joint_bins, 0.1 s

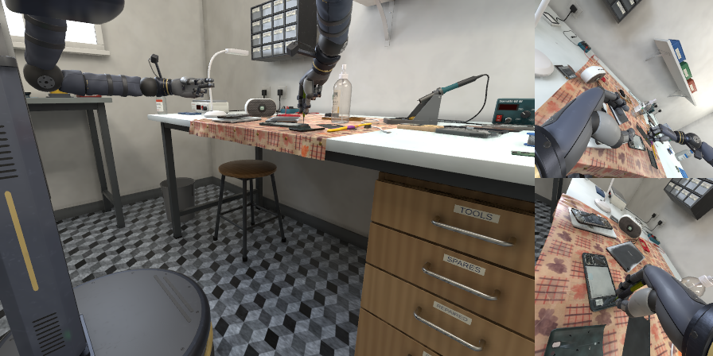R joints 64 40 -85 73 108 -36 -46, 608 -140 816, 5 15 -99, 48 86 15, 3, tips 16 38 125, 25 58 126, 6 55 124, -10 43 56, -22 42 51. L joints -17 27 6 103 121 -36 -3, 470 230 905, 29 -96 0, -96 -29 0, 35, tips 15 -22 124, 24 -72 125, 6 -72 125, -10 -40 66, -22 -39 59. Torso joints 703. Base. Camera -69 -724 856, 63 72 -29, 75 -66 0

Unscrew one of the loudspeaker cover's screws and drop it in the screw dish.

127 123 133 118 135 114 109 0 128 127 129 128 129 128 128 129 128 128 128 128 128 128 128 128 128 128 128 128 128 128 92 128 128 128 128 128 128 128 128 128 128 128 128 128 128 128 128 128 128 128
